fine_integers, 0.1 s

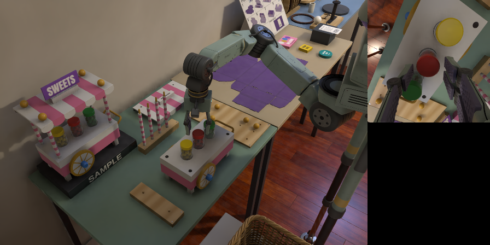R 611 240 195, 0 0 -100, 94 34 0, 51. Base. Camera 237 963 936, 38 -65 -66, -87 -49 -3
61088,24009,19509,18012,25698,52,5149,0,0,0

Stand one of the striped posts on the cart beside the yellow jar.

63888,24792,21809,18346,25460,52,5149,-17,9,0
